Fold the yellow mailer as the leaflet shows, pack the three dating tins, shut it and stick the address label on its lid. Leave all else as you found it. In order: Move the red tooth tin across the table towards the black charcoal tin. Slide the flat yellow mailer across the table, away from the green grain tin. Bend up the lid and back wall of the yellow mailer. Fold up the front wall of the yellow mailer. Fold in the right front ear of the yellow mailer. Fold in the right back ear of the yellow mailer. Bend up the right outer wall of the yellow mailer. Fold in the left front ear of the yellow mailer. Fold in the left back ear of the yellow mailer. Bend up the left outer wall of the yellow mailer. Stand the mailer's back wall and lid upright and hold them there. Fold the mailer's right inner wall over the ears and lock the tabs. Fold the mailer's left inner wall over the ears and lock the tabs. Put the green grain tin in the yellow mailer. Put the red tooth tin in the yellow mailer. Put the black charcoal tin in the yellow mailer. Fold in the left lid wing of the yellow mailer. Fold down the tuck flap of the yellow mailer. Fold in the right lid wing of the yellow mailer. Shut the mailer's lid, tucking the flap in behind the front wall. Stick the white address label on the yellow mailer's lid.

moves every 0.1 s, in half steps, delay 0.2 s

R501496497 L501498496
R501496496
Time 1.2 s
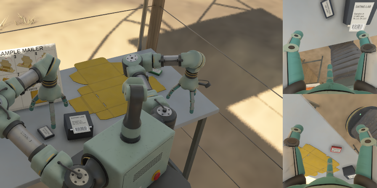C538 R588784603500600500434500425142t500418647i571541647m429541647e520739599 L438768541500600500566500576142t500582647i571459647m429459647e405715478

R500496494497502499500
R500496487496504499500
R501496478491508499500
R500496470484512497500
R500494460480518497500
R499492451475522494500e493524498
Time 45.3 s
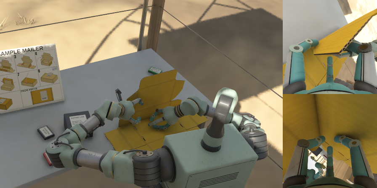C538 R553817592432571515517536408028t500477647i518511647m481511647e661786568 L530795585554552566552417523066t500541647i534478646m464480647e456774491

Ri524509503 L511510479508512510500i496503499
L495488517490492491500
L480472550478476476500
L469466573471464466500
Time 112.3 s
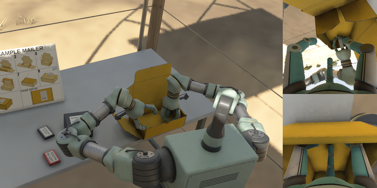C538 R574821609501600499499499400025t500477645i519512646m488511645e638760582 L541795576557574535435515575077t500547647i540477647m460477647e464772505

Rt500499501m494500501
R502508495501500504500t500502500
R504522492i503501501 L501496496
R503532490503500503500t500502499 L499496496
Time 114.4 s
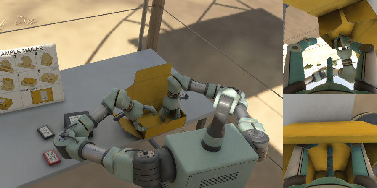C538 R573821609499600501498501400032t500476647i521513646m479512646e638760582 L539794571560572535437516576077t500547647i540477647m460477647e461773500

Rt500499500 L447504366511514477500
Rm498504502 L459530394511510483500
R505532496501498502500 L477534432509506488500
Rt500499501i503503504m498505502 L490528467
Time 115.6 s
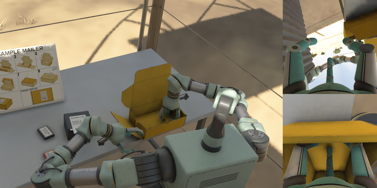C538 R573820609499600500499500400032t500475646i521512647m479511647e638760582 L528798542575557534448519584077t500547647i540477647m460477647e450777462

Rt500501500m498501500
R502508495i503502501m499499499 L504506499503498501500
R504522494m501496499 L507548506510496505500
R506534493i503502500m501496499 L509584518517492506500
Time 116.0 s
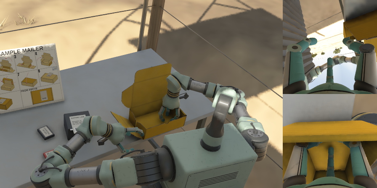C538 R573820609500600500498500400036t500475646i521513648m478517648e638760582 L527798542575557534448519584077t500547647i540477647m460477647e450777462

R506534493 L499582539521490510500
Rm501497499 L483556559521488510500
Ri502504502m502498500 L470526575519490510500
L469506577514492510500
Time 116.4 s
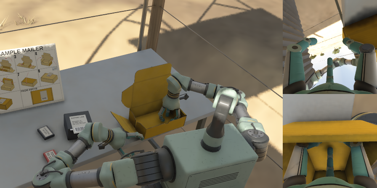C538 R573821608499600501499501400034t500476646i522511646m478513646e639760582 L528807544573556540445512583077t500547647i540477647m460477647e452782460

Ri501505503 L490480565512496510500
Rm502497500 L519456551508500510500
Rt500499501 L546442543506504511500
Rm503496501 L562440541505506513500
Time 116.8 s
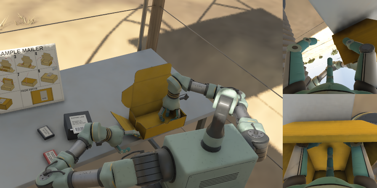C538 R573821608499600501498501400034t500476646i522511646m478514646e639761582 L524810555568556548442502581077t500547647i540477647m460477647e453784465

Ri501506504 L569450543502506516500
L573460543500506517500
L571472542495504517500
L568480541493504515500t500500499
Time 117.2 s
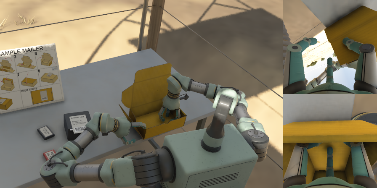C538 R573821608499600501499501400032t500476646i522511646m479512646e639761582 L531802562565559548444496583077t500547647i540477647m460477647e455783477

Ri500507503 L563490539492504518500t500499499
L558500536487506524500
Rt500498500 L552514532483510530500
L544528528476518534500
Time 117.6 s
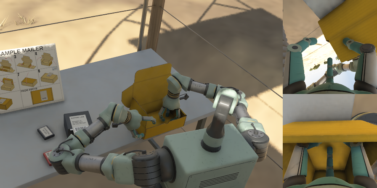C538 R573821608499600500499500400032t500476647i522511646m479512647e639760582 L541798568561566544446493584077t500547646i540477647m460477647e461781492

Rt500498501 L530538523470528534500
Ri500508504 L516542515469536533500t500500501
L505532509476530522500
Rm501498500 L501520502
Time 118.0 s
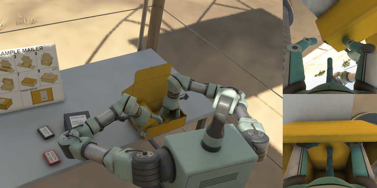C538 R573821608499600500499500400033t500475647i522511646m479512647e639760582 L547801572552579533453494588077t500546646i540477647m460477647e467774507

Ri500508503
Ri501508503m501499500 L500504500
Ri501508503
Rt500499500 L501500502498500501500
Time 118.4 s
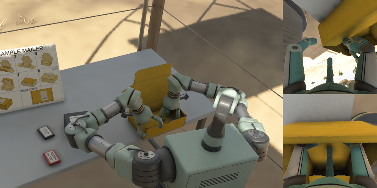C538 R573820609499600500499500400032t500476647i520512647m479511647e639760582 L548806572548586519465499594077t500546647i540477647m460477647e470769514

hold
hold
Ri502509503m501500500 L489500517494512502500
L477498532491522503500
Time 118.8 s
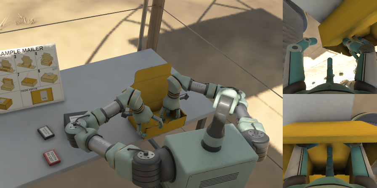C538 R573821609499600501499501400032t500476647i520512646m479511647e639760582 L548806572547586518466499594077t500546647i540477647m460477647e471769514

L467498550493524505500t500501500
Ri502509504 L464500558500520506500
L466506559517512513500t500502500
L469510556528508519500
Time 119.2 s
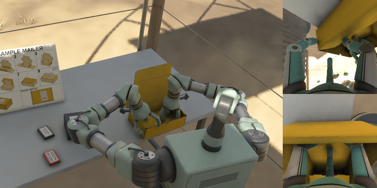C538 R573821609499600501499501400032t500476646i521512646m479512646e639760582 L545806577547587511475501597076t500545647i540477647m460477647e472765517

Rm500500501 L482506549524510532500
L499500543511512543500
Ri503509504 L512510532498512554500t500502501
Rt500499501 L516524520492508560500t500497501i496502500m504502500
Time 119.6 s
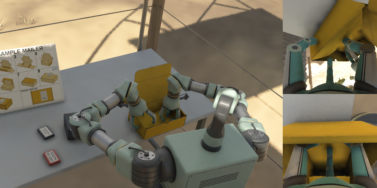C538 R573821609499600501499501400032t500476646i521512646m479512646e639760582 L540807585538590519481488597077t500546646i540477647m460477647e474762519

L509530507491506550500t500495500
L499526498492504537500t500491500i500501500m505503500
L492520495492502524500t500494499m505503500
L488518491493502515500t500492500i501500500m508504500
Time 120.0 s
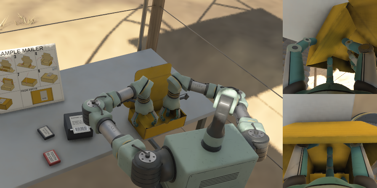C538 R573821609499600501499501400032t500476647i520512646m479512646e639760582 L541810588512598514490487599073t500543647i540477647m462478647e484753529

L486514492492502514500m511506500
Rm500500501 L488514491492502514500t500491500m512505500
Ri504509505 L488512490492502514500t500492500m512506500
Rt500498501 L488510490492502514500m507502499
